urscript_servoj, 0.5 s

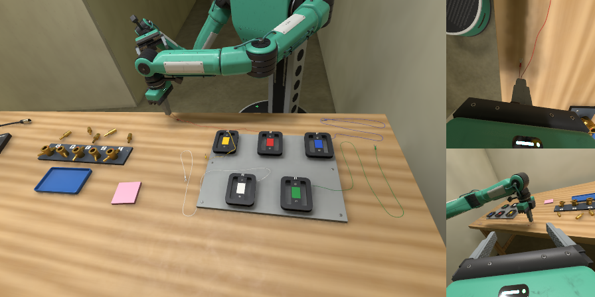R joints 26 27 8 114 -86 79 -26, 574 -230 184, 39 91 -16, 90 -41 -14, 110. L joints 88 8 -85 61 -94 93 -10, 712 4 49, 0 0 -100, 89 46 0, 0. Torso joints 494. Camera 1005 723 586, -40 -55 -74, -71 70 -13
servoj([0.4517, 0.4672, 0.1474, 1.9925, -1.5067, 1.3873, -0.4513]) # right
rq_move(0) # right
servoj([1.5379, 0.1437, -1.4899, 1.0709, -1.6411, 1.6186, -0.1727]) # left
rq_move(255) # left
set_torso([0.494])

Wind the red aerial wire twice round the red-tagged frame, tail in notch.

servoj([1.5404, 0.1096, -1.4908, 1.0247, -1.6423, 1.6161, -0.1848]) # left
